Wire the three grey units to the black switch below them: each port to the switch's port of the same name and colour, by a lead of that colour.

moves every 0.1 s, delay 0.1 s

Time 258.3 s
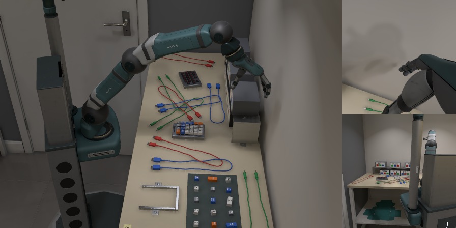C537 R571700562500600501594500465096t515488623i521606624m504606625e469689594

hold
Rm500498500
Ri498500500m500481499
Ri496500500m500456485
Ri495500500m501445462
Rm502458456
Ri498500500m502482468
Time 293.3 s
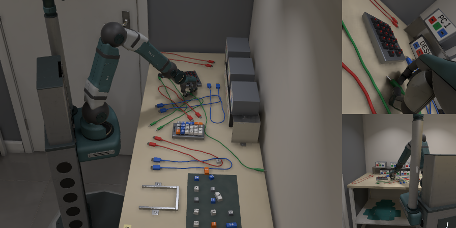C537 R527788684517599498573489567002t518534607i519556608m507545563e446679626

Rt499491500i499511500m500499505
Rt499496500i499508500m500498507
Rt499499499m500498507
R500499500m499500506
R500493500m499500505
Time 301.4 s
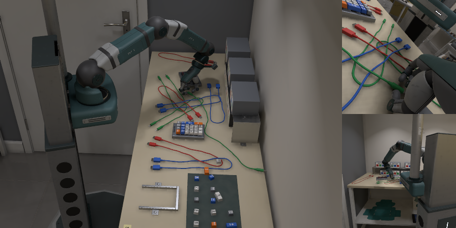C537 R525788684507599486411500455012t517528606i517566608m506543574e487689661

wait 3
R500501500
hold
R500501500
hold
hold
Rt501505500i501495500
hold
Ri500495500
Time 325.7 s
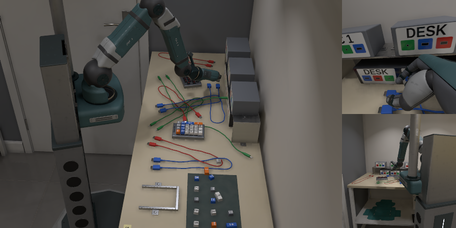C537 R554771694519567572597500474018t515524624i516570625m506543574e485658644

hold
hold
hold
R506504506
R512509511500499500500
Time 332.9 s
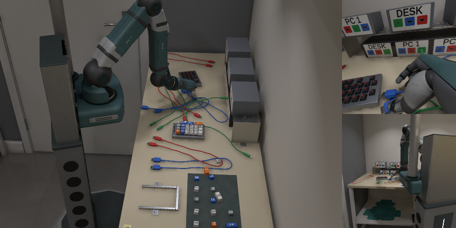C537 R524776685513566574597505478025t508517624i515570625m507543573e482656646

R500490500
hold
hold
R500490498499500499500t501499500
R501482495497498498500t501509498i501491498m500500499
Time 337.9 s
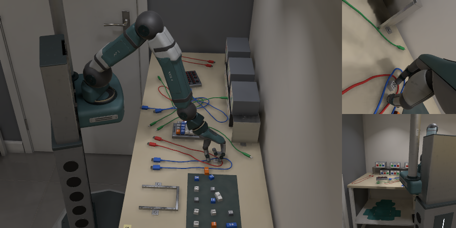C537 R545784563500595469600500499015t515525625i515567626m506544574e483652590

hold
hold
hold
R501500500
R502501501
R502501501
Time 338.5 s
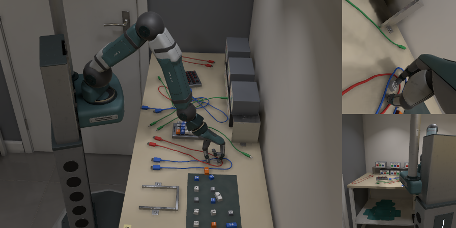C537 R545785563500595469600500499015t515525625i515567626m506544574e484652589

R501500501
Ri500501500
hold
Rt501507500i500495500
hold
Ri500494500
Rt500506500i500494500
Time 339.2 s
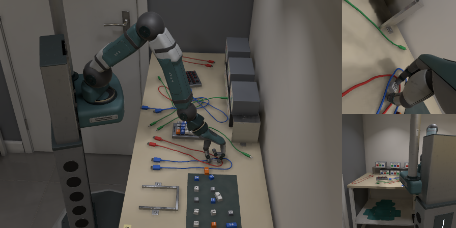C537 R546785563500595469600500499010t515529625i515564626m506544574e484653590

Rt500506500i500494500
Rt500504500
Rt501505498i501495498m500500499
Rt501507497i501493497m500500497
R500500500i501494498
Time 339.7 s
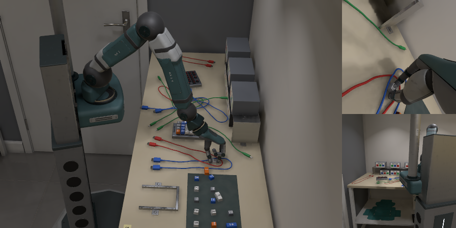C537 R546784563500595469600500499004t515533625i515560626m506544574e484653590

R500495500t501505499i501496499m500500497
R500489500m500500497
R500485500t501504499m500500497
R500486500
R500491500
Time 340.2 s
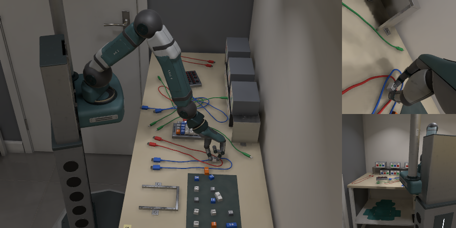C537 R546781563500595469600500499004t515533625i516560626m506544570e482650591

hold
hold
hold
R504500492500501500500
R509500482500503500500
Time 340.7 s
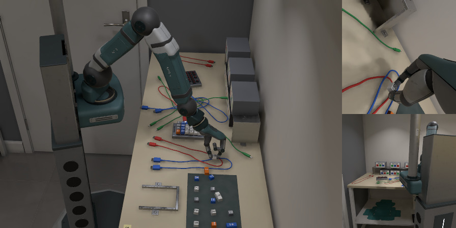C537 R546779562500595469600500499004t515533625i516560626m506544569e481649591

R514499471500505500500
R516499463500506500500
R517499460500506500500
R517500460500505500500
R515501465499504500500
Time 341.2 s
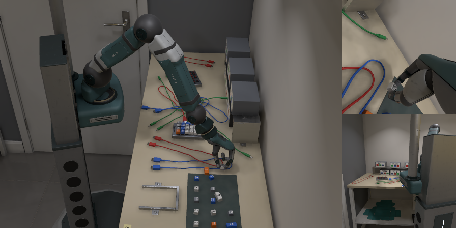C537 R553778547497595470600500490004t515533625i516560626m506544569e483653585

R511503474499503500500
R506507484
R503510492500501499500
R501512497
R500511499
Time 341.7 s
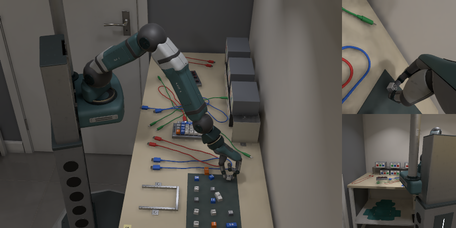C537 R558782537496595469599500486004t515533625i516560626m506544569e486659580

R499508500500500500500
hold
R500501500
hold
Rt502506498m500500499
R499501500498498500500t502507498i500495498m500500498
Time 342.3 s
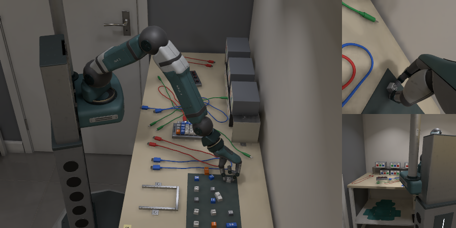C537 R558784537496595469599500486004t515532625i516559626m506544569e487661579

R499501501495495501500
R499502501492491501500i501494498m500500498
R500502502490490501500m500500498
R499502502489489500500
R499502502489489500500m500500498
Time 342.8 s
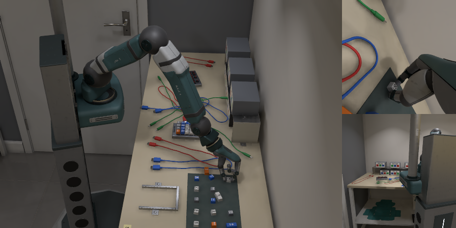C537 R557784537500591458600500498004t516533624i516560625m506544566e487661579

R499502502490491500500
R500502502493493500500
R500501501496496500500
R500501501
hold
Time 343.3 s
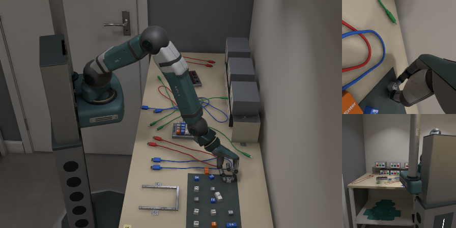C537 R557784537506585447599500511004t516533624i516560625m506544564e488661580

hold
Rt500503499i500497499
Rt501500500i500499500
Rt500498500i500502500
Rt500496500i500504500
Rt500493500i500508500m500500502
Rt500492500i500509500
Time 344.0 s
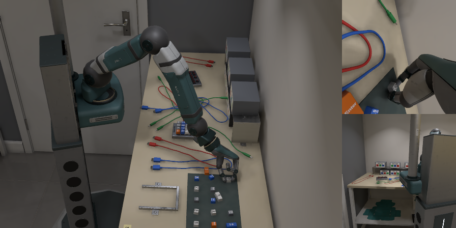C537 R557784537506585447599500511008t515530624i516562625m506544564e488661580

Rt500493500i499509500m500499507
hold
R500497500t500499500i499504500m500500503
R500491500t500501500i499500500m500500504
R500484500t501510499i501492499m500500502
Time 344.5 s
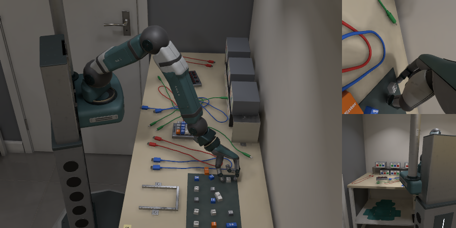C537 R557783537505585447599500511019t515523624i515572625m506543571e487660580

R500479500t502522495i503479495m500500499
R500479500t500504499i501496499m500501501
R500481500t499493501i499505501
R500487499i498510503
R500494499m500500501
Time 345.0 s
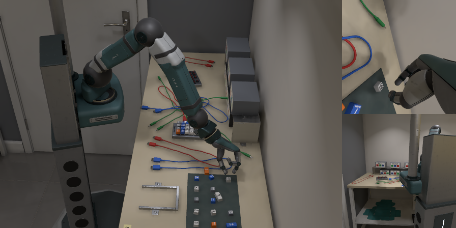C537 R557774538506585447599500511010t515530623i516566624m506544573e483655582

Rt500497501
R500500500
hold
R495501502498499499500
R487502505493496498500
R477505508487492497500
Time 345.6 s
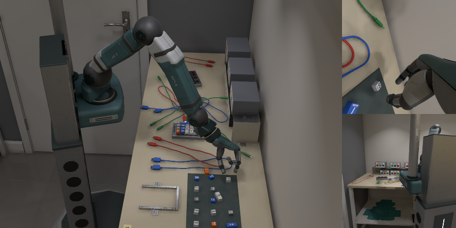C537 R557773538506584447599500511016t515525625i515568625m506544574e482654583

R468507512481489496500
R466507512480489496500
R470506510483492497500
R480504506489495498500
R491502502494498499500
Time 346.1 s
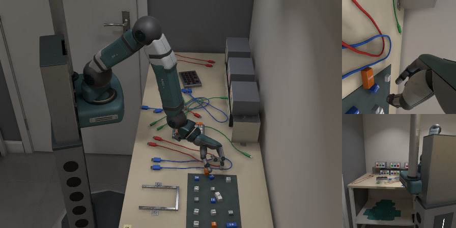C537 R543775542521565427596499527016t515525625i515568625m506544574e482654583

R498501500
R500500500500500500500
R500500500
R500504498
R500511496500501500500
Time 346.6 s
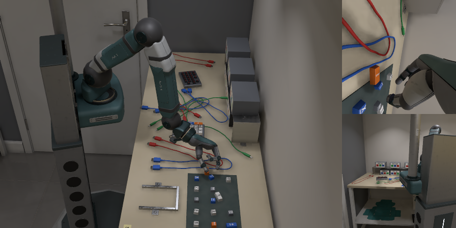C537 R541776543523562425596500529016t515525625i515568625m506544574e483655582

R500516495
R500516497
R500514498
R500513500
R500510500
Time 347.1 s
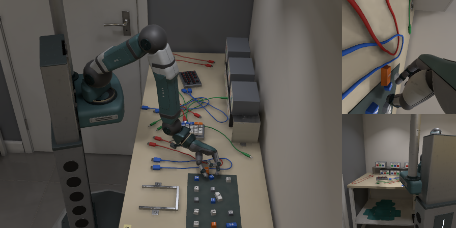C537 R541782541522561424596500528016t515525625i515568625m506544574e487660579

hold
hold
hold
Rt500506500i500495500
R500500500
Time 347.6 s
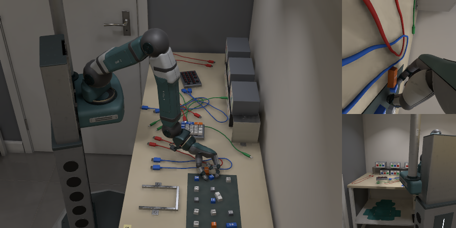C537 R541785541522561424596500528016t515525625i515568625m506544574e489663578

Rt500506500i500494500
Rt500505500i500494500
Rt501505500i501494500
Rt501505500i501494500
Rt501503499i501496499
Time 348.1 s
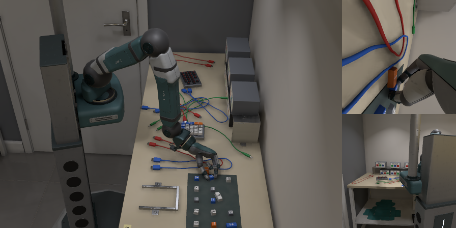C537 R541785541522561424596500528005t515532625i515561626m506544574e489663578

Rm500500498
R500498500m500500497
R500493500t500503499m500500497
R500488500
R500486500
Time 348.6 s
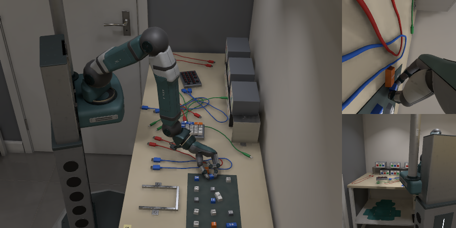C537 R541782541522562424596500528005t515532625i516560626m506544571e487660579

R500489500m500500498
hold
hold
R500500499
hold
hold
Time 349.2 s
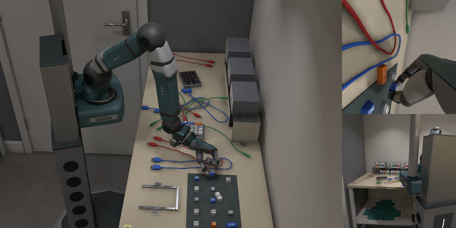C537 R541780541522562424596500528005t515532625i516560626m506544569e485658580

R507499493500501500500
R515499484
R523500475500502500500
R527501470500503500500
R527501471
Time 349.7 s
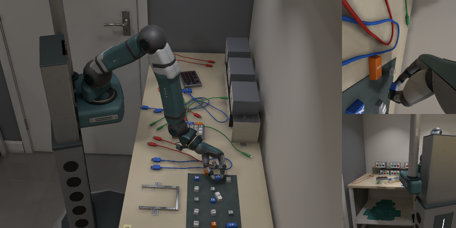C537 R549780532520562424597500525005t515532625i516560626m506544569e486661577

R524501475500502500500
R516505483
R508509491
R503512497
R501511499
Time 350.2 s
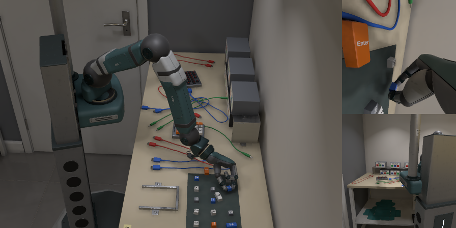C537 R556783524518562423597500524005t515532625i516560626m506544569e489667574

R500508500
hold
hold
hold
hold
R500500500503502501500
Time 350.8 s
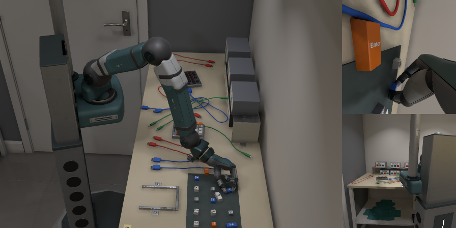C537 R556785524519561423597500524005t515532625i516560626m506544569e490668573

R501499500507503501500
R501499499511506502500
R502498498515508503500
R502498498518510503500
R502499497519513502500
